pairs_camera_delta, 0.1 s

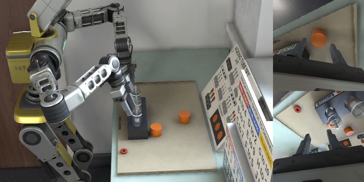R -22 70 1793, 38 81 44, 24 -54 80, 47. L -40 -25 2120, 11 86 49, 57 -46 68, 66. Base. Camera 1214, -3 -84 -55

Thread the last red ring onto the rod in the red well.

R: position x=-17 y=+49 z=-14 rotation rx=+0.1 ry=-3.2 rz=+0.3 grip=+3 | L: position x=+0 y=+0 z=+0 | base forward=+0 left=+0 turn_left=+0.0
